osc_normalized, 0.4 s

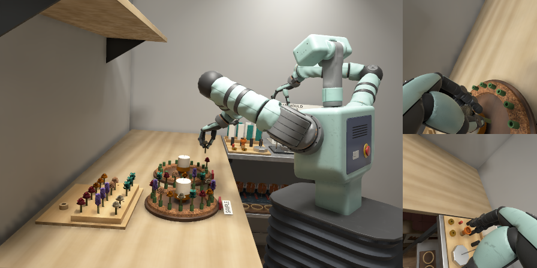R 457 -364 310, 0 0 -100, 100 0 0, 81, tips 13 -10 103, 18 89 104, 3 90 105. L 544 69 130, -1 18 -98, -91 -40 -7, 2, tips 13 -31 104, 20 -45 105, 6 -46 105. Base. Camera -383 1085 454, 67 -71 -20, -72 -69 7

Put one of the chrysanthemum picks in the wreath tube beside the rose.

[0.000, 0.000, 0.000, 0.000, 0.000, 0.000, -1.00, 0.000, 0.000, 0.000, 0.000, 0.000, 0.000, 0.000, 0.000, 0.000, 0.001, 0.010, -0.008, 0.000, 0.000, 0.000, 0.99, 0.000, 0.000, 0.000, 0.000, 0.000, 0.000, 0.000, 0.000, 0.000, 0.000, 0.000, 0.000]
